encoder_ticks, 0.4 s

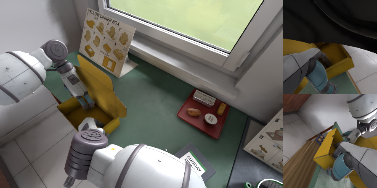R joints 112 8 -99 96 38 -58 27, 714 264 805, 43 -17 -89, 37 93 -1, 4, tips 22 45 152, 28 68 154, 7 70 154. L joints 93 46 -51 56 95 -97 -97, 806 467 798, 3 10 -99, 21 97 11, 76, tips 21 -9 153, 30 -105 154, 5 -106 154. Torso joints 370. Base. Camera 551 49 1347, 61 23 -76, 42 -91 6
3324,2142,925,3138,2484,1391,2352,4,22,45,152,28,68,154,7,70,154,3107,2573,1469,2681,3129,943,941,76,21,-9,153,30,-105,154,5,-106,154,370,0,0,2048

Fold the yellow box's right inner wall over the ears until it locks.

3327,2105,859,3169,2278,1282,2409,0,26,74,139,29,48,145,7,61,149,3101,2573,1461,2685,3114,953,937,78,21,-9,153,32,-109,155,6,-106,154,371,0,0,2048
